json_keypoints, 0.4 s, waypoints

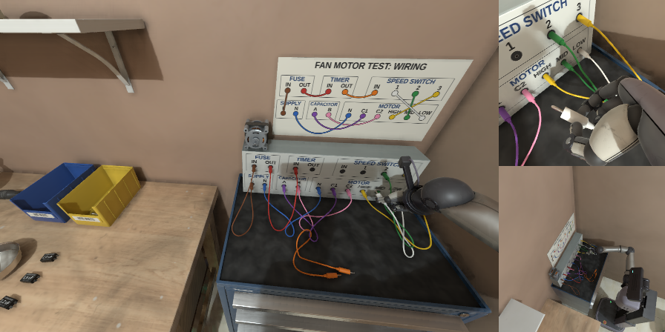R 545 -334 1109, 48 50 -73, 33 -87 -37, 2, tips 14 28 90, 15 47 92, 5 38 53, -8 37 47. Base. Head 6 38. Camera 136 6 1530, 79 8 -61, 10 -100 0
{"arm": {"points": [488.2, -393.9, 1195.9, 541.7, -324.8, 1112.9, 549.1, -344.0, 1104.6], "thumb": [13.8, 27.8, 89.9], "index": [15.3, 47.4, 91.8], "middle": [5.5, 37.9, 52.8], "ring": [-8.2, 36.5, 46.6]}, "base": [0.0, 0.0, 0.000], "head": [0.099, 0.661]}

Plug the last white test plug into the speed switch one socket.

{"arm": {"points": [535.5, -387.3, 1186.7, 597.8, -328.8, 1101.8, 598.5, -346.7, 1092.4], "thumb": [14.8, 35.8, 86.9], "index": [17.3, 39.4, 87.8], "middle": [5.5, 37.9, 52.7], "ring": [-8.2, 36.6, 46.6]}, "base": [0.1, 0.3, 0.000], "head": [0.086, 0.661]}
